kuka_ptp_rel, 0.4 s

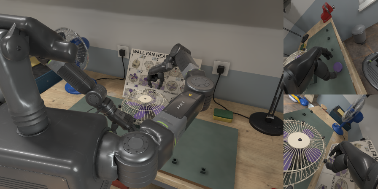R joints 92 29 -87 47 123 -75 -64, 613 -185 166, 1 4 -100, 21 98 4, 13, tips 15 27 124, 15 66 126, 7 44 75, -9 40 66, -21 39 60. L joints 121 3 -131 113 118 -8 -9, 303 -102 82, 0 0 -100, 4 100 0, 54, tips 15 -14 124, 24 -83 125, 6 -82 125, -10 -40 66, -21 -39 59. Torso joints 351. Base. Camera -286 -301 714, 82 17 -55, 20 -98 -1

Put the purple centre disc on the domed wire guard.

R: PTP_REL {A1 -0.05, A2 -0.03, A3 0.05, A4 -0.15, A5 0.05, A6 -0.09, A7 -0.08}
L: PTP_REL {A1 -0.60, A2 -0.96, A3 -1.18, A4 -0.43, A5 -0.63, A6 1.34, A7 0.35}
L: GRIP(55.7)
L: SET_thumb({thumb_x 0.1, thumb_y 3.2, thumb_z 0.0})
L: SET_middle({middle_x 0.0, middle_y -1.3, middle_z 0.0})
